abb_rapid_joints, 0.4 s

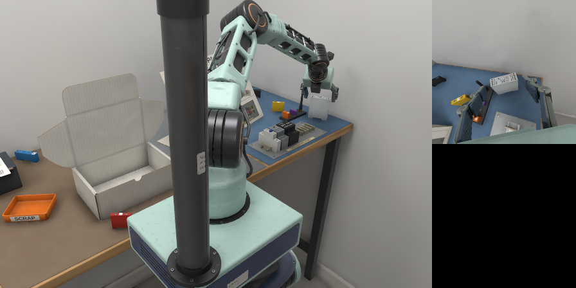R joints 49 63 -43 70 88 30 116, 306 -768 107, 30 -64 -71, -90 -43 1, 92. Torso joints 429. Base. Camera -419 376 617, 67 -56 -49, -65 -76 0
MoveAbsJ [49.1,62.6,-42.6,70.4,88.0,29.6,115.7], vmax, fine, tool0;
g_MoveTo 92.4;
Set_torso [429.0];
Set_base [0.0,0.0,0.0];

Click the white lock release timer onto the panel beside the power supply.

MoveAbsJ [52.0,69.2,-40.5,63.1,88.9,27.9,117.0], vmax, fine, tool0;
g_MoveTo 87.0;
